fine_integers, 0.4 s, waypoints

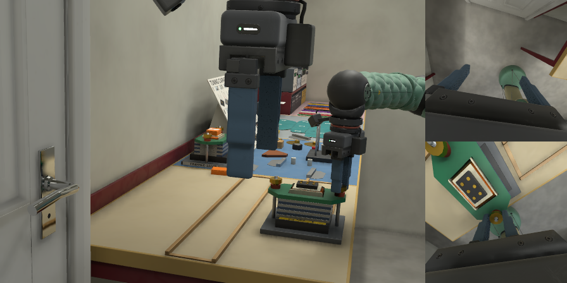R 549 -236 107, 0 0 -100, -38 -92 0, 27. L 605 470 320, 0 0 -100, 0 -100 0, 110. Base. Camera 513 951 422, 26 -95 -19, -96 -28 4
54924,-23627,10738,-30792,6101,13,2711,60545,46972,32005,31405,4,-26,11000,0,0,0

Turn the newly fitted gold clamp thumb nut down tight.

54932,-23660,10725,-30021,9192,26,46,60541,46971,32016,31412,4,-18,11000,2,2,5
